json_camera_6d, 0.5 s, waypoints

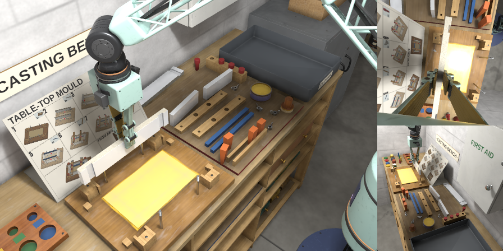R -187 38 1105, 1 71 70, 74 46 -49, 17. Camera 996, 0 -72 -70
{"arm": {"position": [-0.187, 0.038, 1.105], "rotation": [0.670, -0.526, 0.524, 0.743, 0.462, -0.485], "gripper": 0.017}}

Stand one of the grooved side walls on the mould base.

{"arm": {"position": [-0.187, 0.078, 1.145], "rotation": [0.664, -0.542, 0.516, 0.748, 0.455, -0.484], "gripper": 0.011}}
